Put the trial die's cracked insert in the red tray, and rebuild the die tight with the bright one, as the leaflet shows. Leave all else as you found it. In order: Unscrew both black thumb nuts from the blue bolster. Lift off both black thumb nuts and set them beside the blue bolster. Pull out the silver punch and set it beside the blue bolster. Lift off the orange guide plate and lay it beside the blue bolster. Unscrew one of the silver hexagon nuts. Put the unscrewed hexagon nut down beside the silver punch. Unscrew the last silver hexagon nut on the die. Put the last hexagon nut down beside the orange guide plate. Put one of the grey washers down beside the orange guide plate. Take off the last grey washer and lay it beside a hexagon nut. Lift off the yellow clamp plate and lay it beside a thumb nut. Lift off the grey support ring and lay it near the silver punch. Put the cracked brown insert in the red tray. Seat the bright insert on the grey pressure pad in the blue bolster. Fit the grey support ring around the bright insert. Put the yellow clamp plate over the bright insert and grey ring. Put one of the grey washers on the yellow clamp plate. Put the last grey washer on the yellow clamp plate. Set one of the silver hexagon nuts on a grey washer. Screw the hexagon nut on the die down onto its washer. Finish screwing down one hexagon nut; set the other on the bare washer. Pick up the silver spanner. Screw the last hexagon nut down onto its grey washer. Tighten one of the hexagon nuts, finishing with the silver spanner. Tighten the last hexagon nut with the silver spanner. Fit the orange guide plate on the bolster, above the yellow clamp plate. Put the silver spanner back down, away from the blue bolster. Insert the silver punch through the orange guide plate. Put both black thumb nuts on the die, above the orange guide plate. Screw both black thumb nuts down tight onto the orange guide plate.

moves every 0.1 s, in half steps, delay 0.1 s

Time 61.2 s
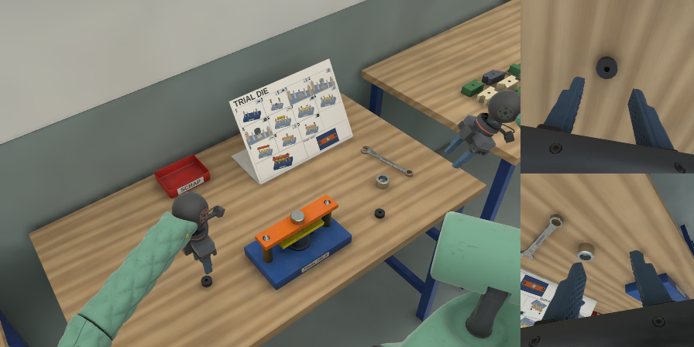C543 R629751518453588506513514402048e758738451 L447770444500600500558500418048e395724330

R480500503497500512500e493514512 Le500496506
R476496503499500512500e487536519
R472494503499498512500e475558533
R468496503497498512500e472568537
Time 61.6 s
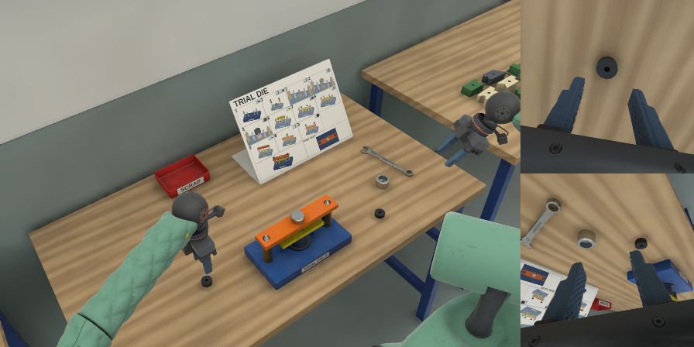C543 R624750520444583505512514402048e757740453 L447770444500600500558500418048e395724330

R464492504497498512500e470558539
R460490502497496512500e464554542
R456490498498494510500e462550544
R452494496496494510500e458544546
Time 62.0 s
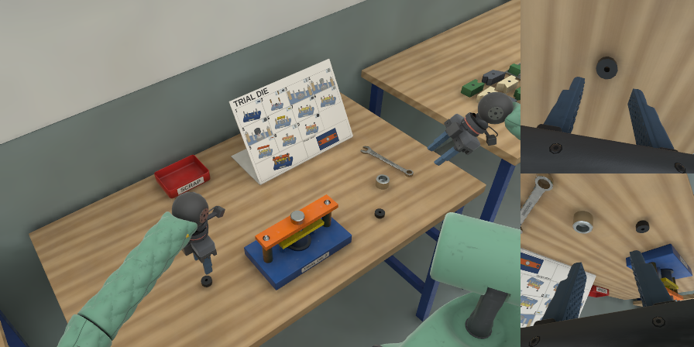C543 R616750521437578502513513402048e751751460 L447771444500600500558500418048e395724330

R448496494494494510500e458542546
R444494492494492508500e454538550
R442492489494492506500e448532554
R438490489496490506500e444528556
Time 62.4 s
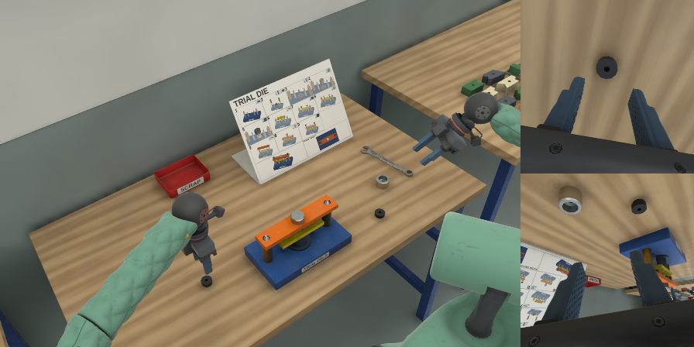C543 R604749521432574495517509402048e743758469 L447771444500600500558500418048e395724329

R438488487496490506500e446524552
R439486483496490504500e446516552
R437484481496490504500e444508552
R435484479496488504500e442504551
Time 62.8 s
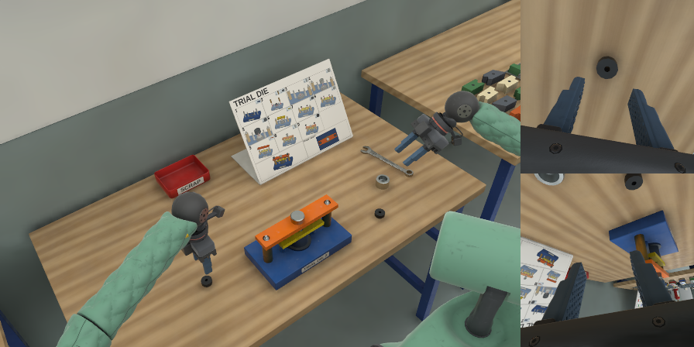C543 R590747518431571487524506403048e733761479 L447771444500600500558500418048e395724329

R435484477496488502500e440500551
R435484475496488500500e438496551 L500498498
R435482473498488498500e436492551
R435480469498488498500e434486549
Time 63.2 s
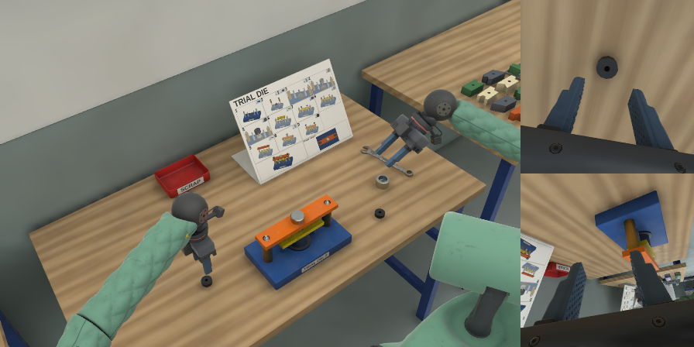C543 R576744514431569478533503406048e721760490 L447771444500600500558500418048e395724329

R435480467498488498500e434482547
R437480467498488496500e436474545
R439482465500488496500e432472543
R442482463502488494500e432468541
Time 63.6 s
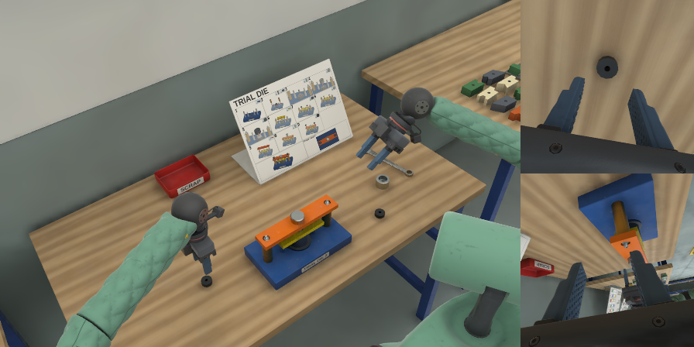C543 R561741508436571471542500409048e707755500 L447771444500600500558500418048e395724329

R444482463502488494500e436464537
R448482464502490494500e434458533
R450482462502490492500e437458531
R452484462502490490500e437456529
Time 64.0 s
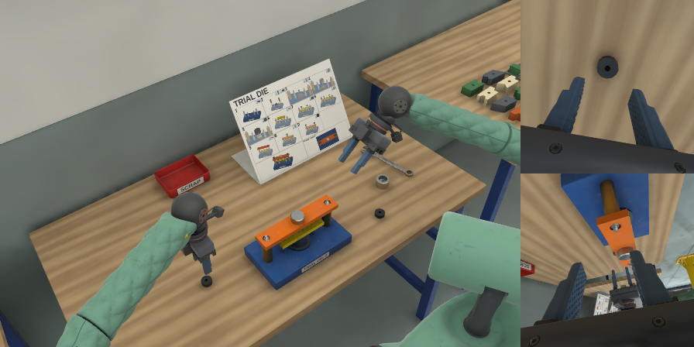C543 R548738500442574466550499413048e694746508 L447771444500600500558500418048e395724329

R454486464504492490500e439452525
R458488464504492490500e443450522
R460488464504492490500e441448519 Le500496508
R463490466506492490500e443450516
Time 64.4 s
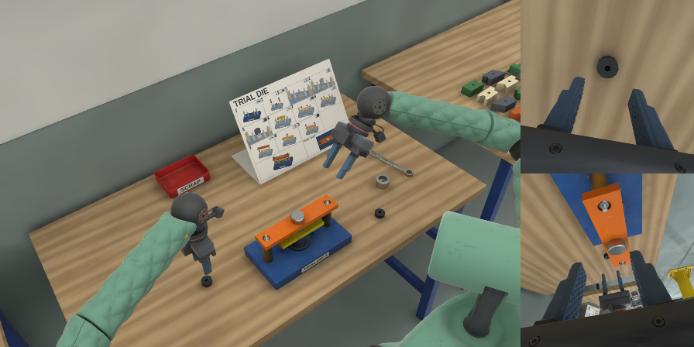C543 R537735492451579464556497417048e682735513 L447771444500600500558500418048e395724329

R465490466506492490500e447446512
R467488467506494490500e444444510
R471492471507496488500e448450508
R473494473509496488500e450444504
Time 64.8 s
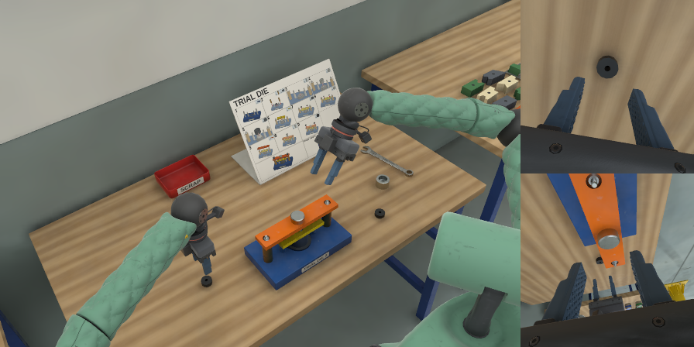C543 R528734485459585466560496420048e671722516 L447771444500600500558500418048e395723329

R475496473509496488500e452442500
R477494475508496490500e454444498
R481494477508498490500e456448496
R483496477509498488500e456446494
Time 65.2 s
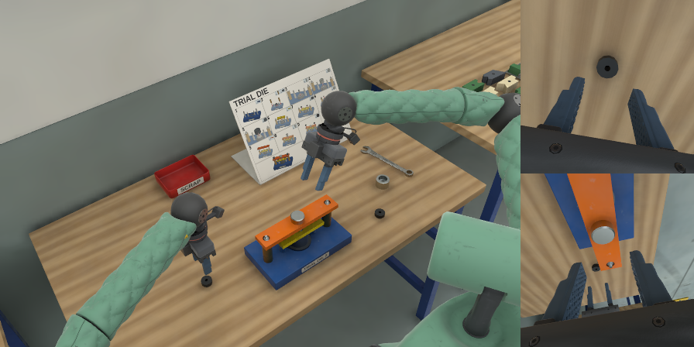C543 R522733479468590470562496422048e661708516 L447771444500600500558500418048e395723329

R485496481509498488500e456448492
R485496483508498490500e458448490
R487498485508500490500e462452490
R491498486508500490500e462454488
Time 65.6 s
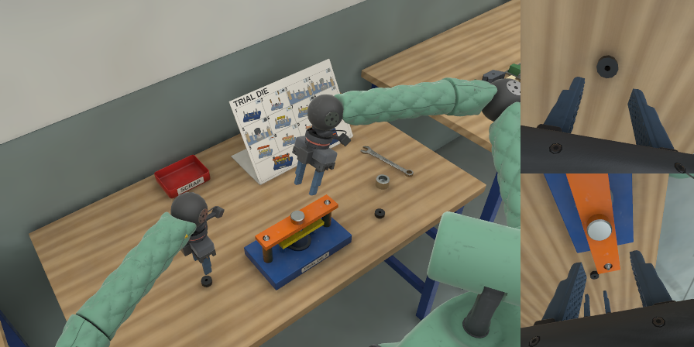C543 R518733475476594475563495422048e653695513 L447771444500600500558500418048e395723329

R493498488510500490500e465456486
R492498490510500490500e465458486
R494496492508502492500e469460485
R494496494508502492500e471460485
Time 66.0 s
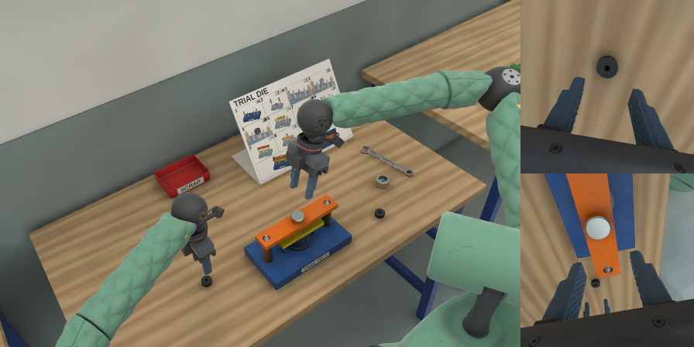C543 R515733473483597482563496422048e647684510 L447771444500600500558500418048e395723329

R496496496508502492500e469464485
R496496496508500492500e471466485
R498498496506500492500e473468485
R500498498506502494500
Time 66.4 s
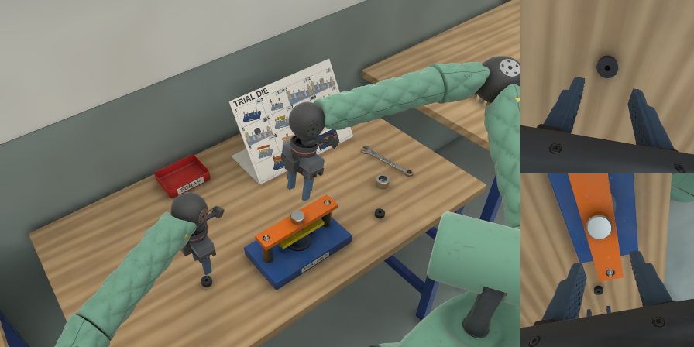C543 R513733472489599488562497421048e642675506 L447771444500600500558500418048e395723329

R500496498508502494500e477474487
R500496498506502494500e475472485
R500494498506502494500
R502496498506502496500e479482487
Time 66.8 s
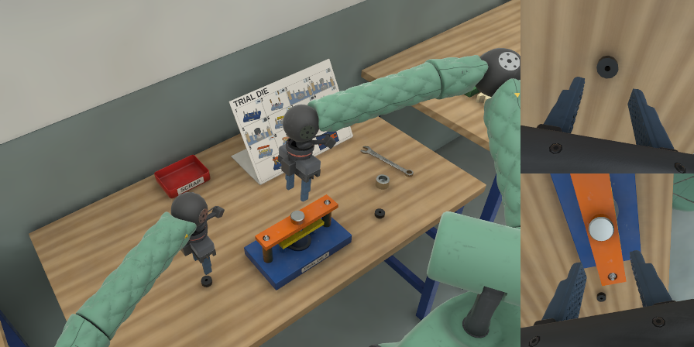C543 R513733471494600492560498420048e639667502 L447771444500600500558500418048e395723329

R502498500506502496500
R502496500504502496500e480484489
R502496500504502496500e480484491
R502496500504502498500e482490493
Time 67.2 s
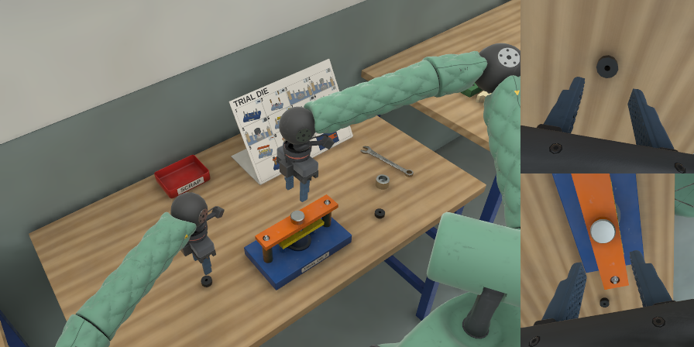C543 R512733471497600496559499419048e637662498 L447771444500600500558500418048e395723329

R502496500504500498500e484494495
R502496500502500498500e484496495
R502496500502502498500
hold
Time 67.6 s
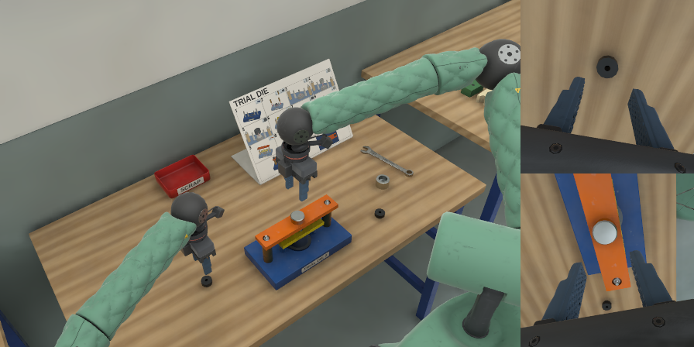C543 R512732472499600499559500419048e635659496 L447771444500600500558500418048e395723330

hold
hold
hold
hold
R504516500
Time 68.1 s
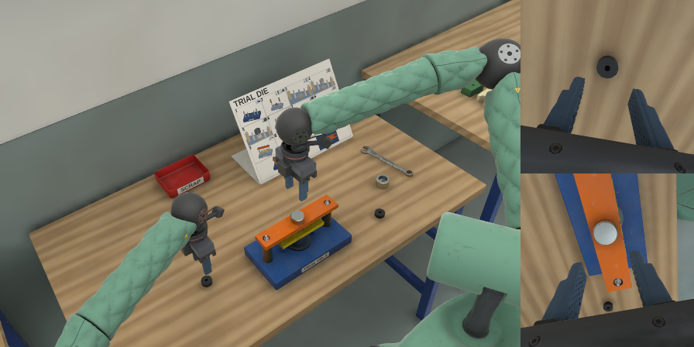C543 R512732472500600500558500418048e635658496 L447771444500600500558500418048e395723330

R504536500502500500500
R504556500e479522515
R504562500500500500512e477524515
R504552498
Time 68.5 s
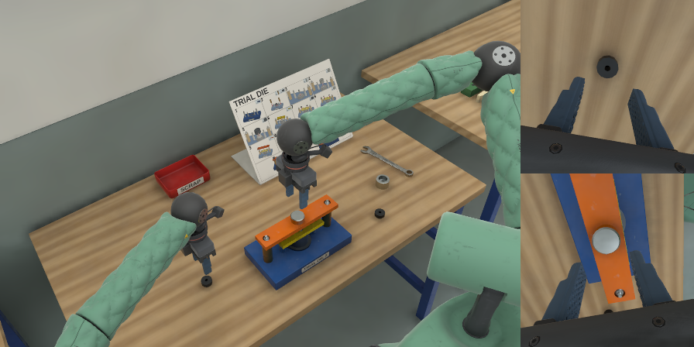C543 R512742472500600500558500418048e634661498 L447771444500600500558500418048e395723330

R504534498
R504514498
hold
R502498498
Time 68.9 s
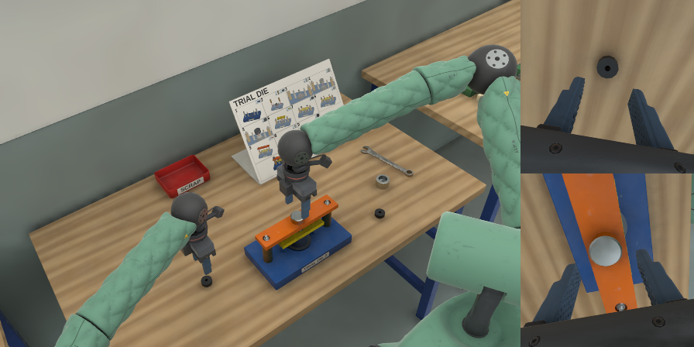C543 R513749472500600500558500418060e632664500 L447771444500600500558500418048e395723329

hold
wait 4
R504496500
hold
hold
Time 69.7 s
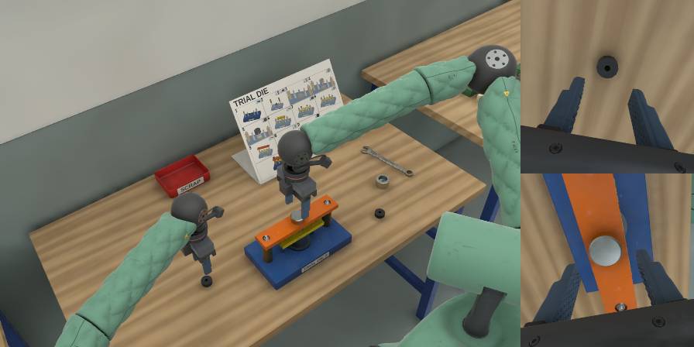C543 R513749472500600500558500418060e632664500 L447771444500600500558500418048e395723329

hold
R504512502
R506528504
R506536504e484520509
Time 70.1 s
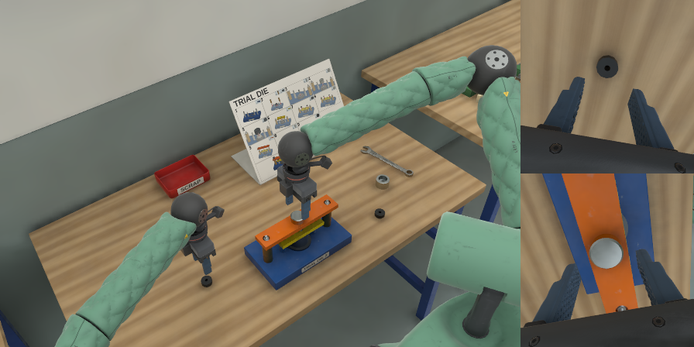C543 R513751473500600500558500418060e632665500 L447771444500600500558500418048e395723329

R504534500
R502526498
R502518498
R502508498
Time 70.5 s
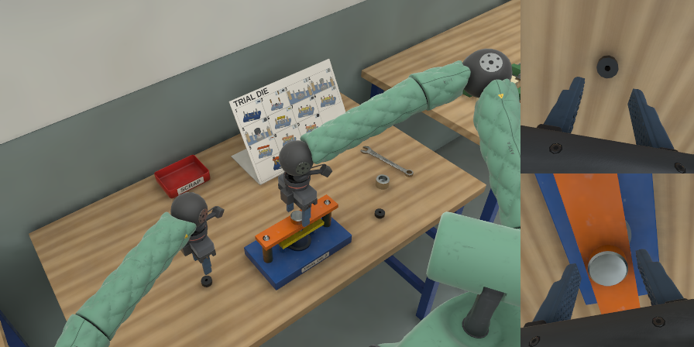C543 R513758473500600500558500418060e631667502 L447771444500600500558500418048e395723329

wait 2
R504498498500500500460
R502498498500500500460
R502498500500500500460
hold
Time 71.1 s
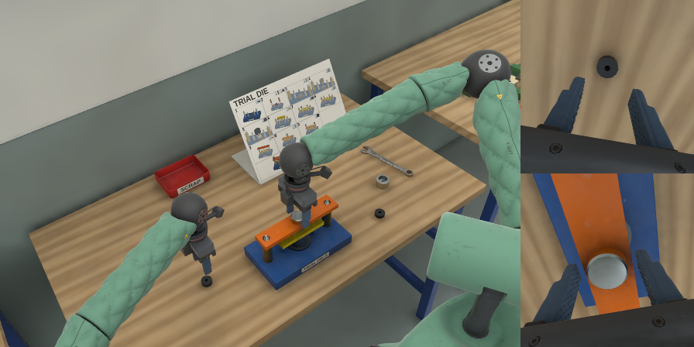C543 R513759473500600500558500418049e631668502 L447771444500600500558500418048e395723329

R504498500500500500461
hold
hold
R502498498
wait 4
R502480498 L502476498500500500526
R502462498e498490494 L506452500
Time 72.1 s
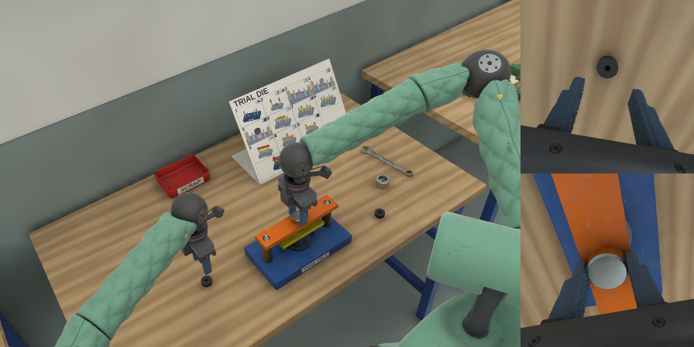C543 R513759473500600500558500418039e631668502 L447771444500600500558500418048e395723329

R504444498e502482490 L518430507
R504432504e506484492 L535420514
R507430528e514490497 L559436523
R514436557e522500501 L581458534
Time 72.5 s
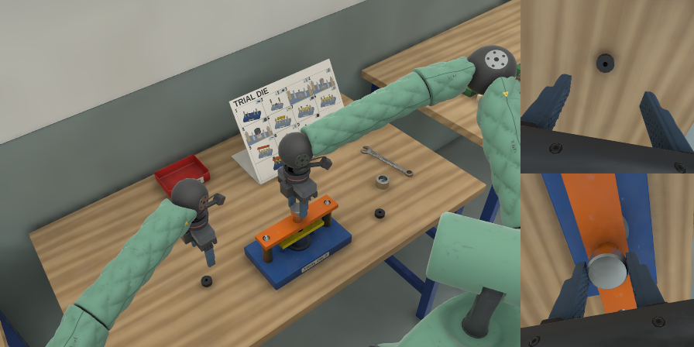C543 R513749473500600500558500418039e633664500 L450758446500600500558500418074e395718333

R516458583e526516509 L590480540
R518482599e521526515 L592490540
R519494605e519530519 L592496538
R519494605e515530519 L594496538
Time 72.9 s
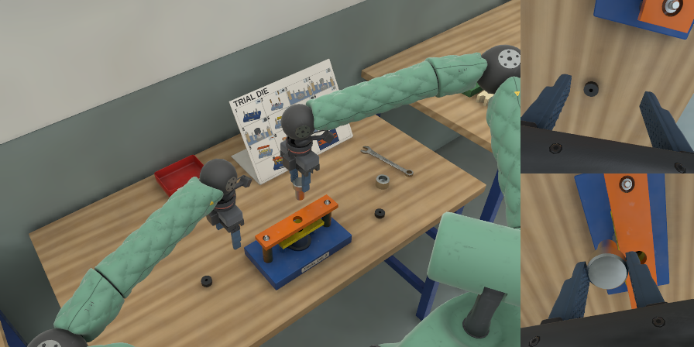C543 R516741490500600499558499418039e640665501 L468752454500600500558500418074e398712351

R521494603e511532519 L594496538
R521500603e507534518 L594496538
R520520597e501540520 L594496538
R516546587e495546524 L592496538
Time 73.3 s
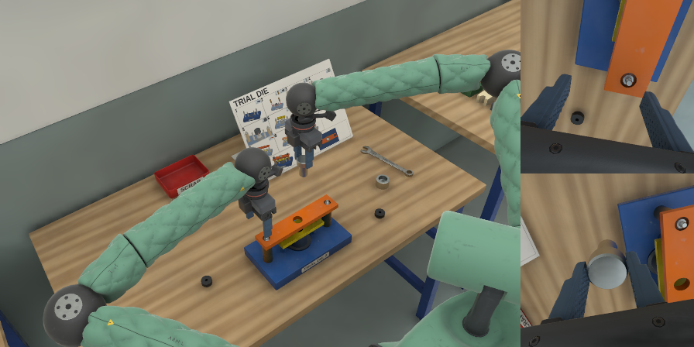C543 R520741514500600500558499418039e645671504 L489752463500600500558500418074e403707371

R511572561e489552526 L587498536
R507590532e485554525 L579498531
R503598512e483554523 L561496523
R502598502e481554523 L541494514
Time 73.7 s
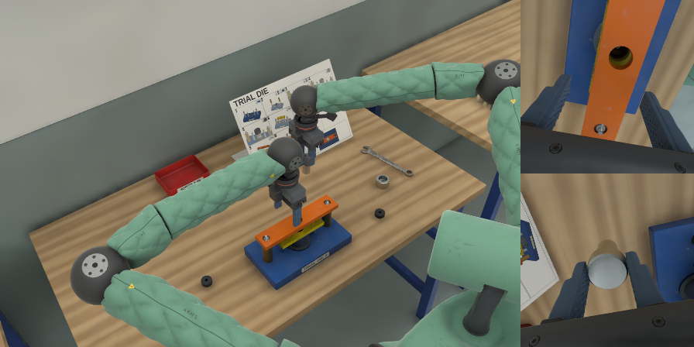C543 R523757528501600500558499418039e646680508 L508753471500600500558500418074e411703390

R502582496e481546519 L520496505
R500562496e481538515 L508498500
R500540496e485530511
R500526498e486526509
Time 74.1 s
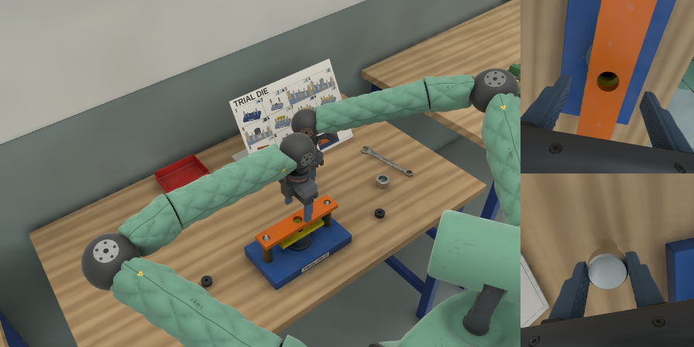C543 R523776529500600500558500418039e644688511 L513752473500600500558500418074e415702396

R500510498e486520507
R502502498500498500521e490514506
hold
hold
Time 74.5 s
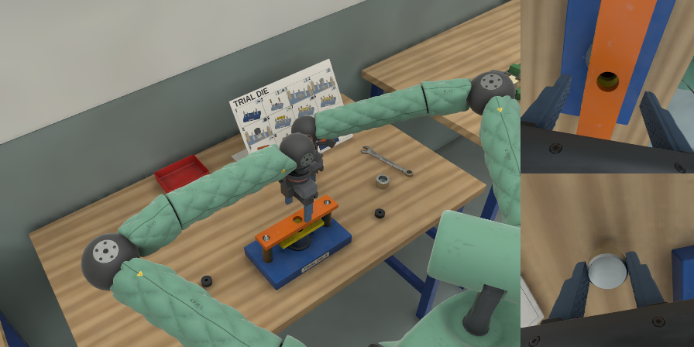C543 R523780529500600500558500419039e644690512 L513752473500600500558500418074e415702396

hold
hold
hold
hold
R502478498 L500512496
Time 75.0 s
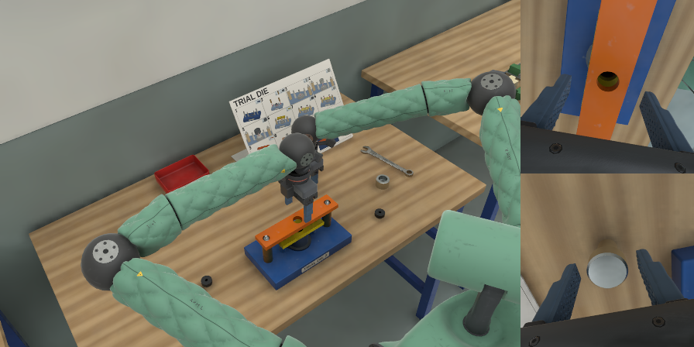C543 R523780529500600500558500419060e643690512 L513752473500600500558500418074e415702396

R500458498 L498526492
R500452498 L498534494
R502460498e494490496 L500536498
R502476498 L502528498
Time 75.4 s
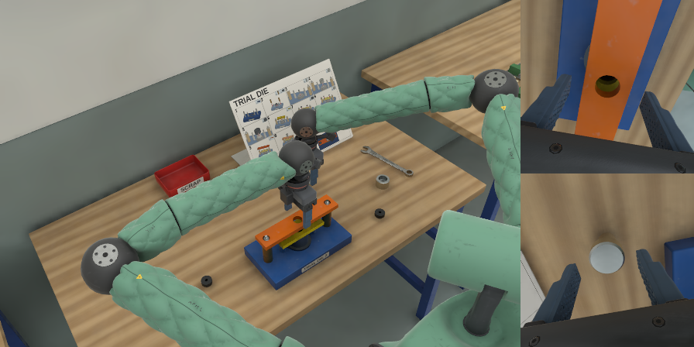C543 R523773529500600500558500419060e644688511 L513759472500600500558500418074e414705395

R500488498 L502518498
L502508498
hold
hold
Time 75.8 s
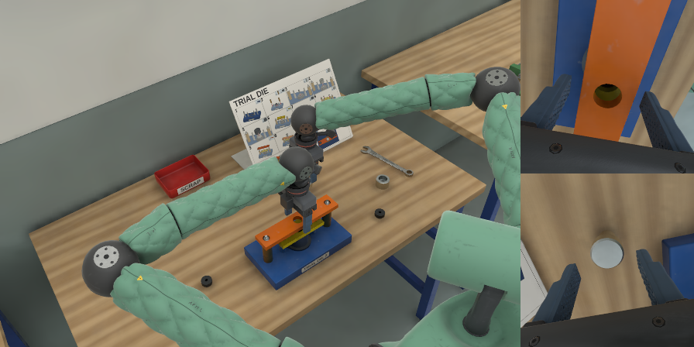C543 R523771529500600500558500419060e644686511 L513763472500600500558500418074e413707396

L502496498500500500460
L502496498500500500460
L502498498500500500460
L502498500500500500460
L502498498500500500490
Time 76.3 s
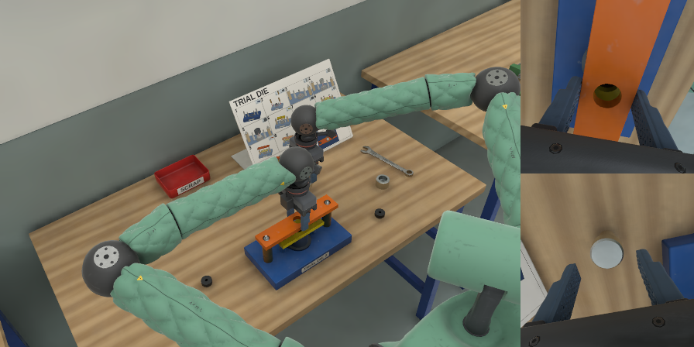C543 R523771529500600500558500419060e644686511 L513762472500600500558500418052e413707396

L502498498502500500490
L502498498502500500490
hold
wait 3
L502480500
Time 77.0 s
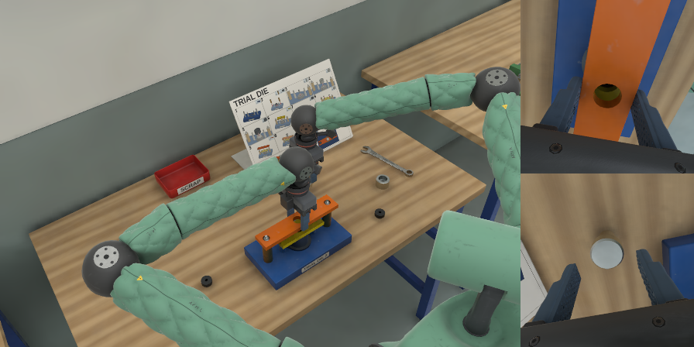C543 R523771529500600500558500419060e644686511 L513762472500600500558500418052e413708396

R502494498500502500500 L500464500
R502476498500506500500 L496444498
R502454496502516502500 L486438497
R503436486502550502500e493468488 L454446500
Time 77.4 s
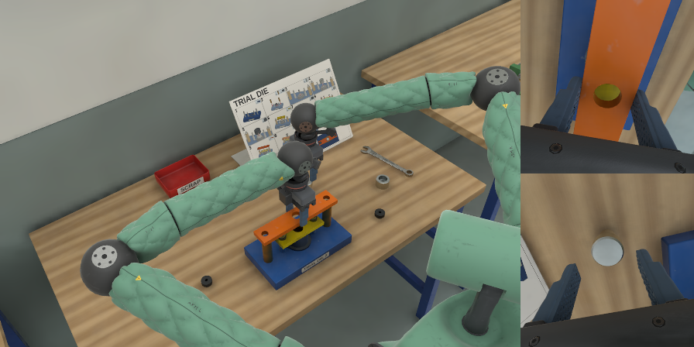C543 R522768529500600500555500417060e645685510 L512756472500600500558500418052e413706395

R503430474500584500472e489450479 L420454500500500500500
R502440454500600500500e487446475 L400470498
R503458440500602500500e487448473 L398484498
R503474432500598500500e483452473 L402492500
